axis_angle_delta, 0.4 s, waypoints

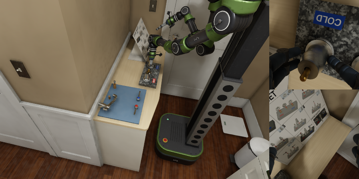R 391 -467 317, 46 -45 -77, -71 -71 0, 126, tips 0 -75 146, 12 74 147, -12 74 147. L 443 -232 78, 4 -30 -95, -12 95 -30, 44, tips 0 31 146, 12 -31 146, -12 -30 146. Base. Camera 333 1028 988, 13 -69 -71, -97 -24 5

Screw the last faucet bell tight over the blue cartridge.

right position: 0.0 0.0 0.0; rotation: -1.00 -0.06 0.01 0.1; index: 0.0 0.0 0.0; middle: 0.0 0.0 0.0
left position: -0.2 0.0 0.0; rotation: 0.00 0.00 1.00 61.4; gripper: 4.4; thumb: 0.0 0.0 0.0; index: 0.0 0.0 0.0; middle: 0.0 0.0 0.0
base: 0.0 0.0 0.0
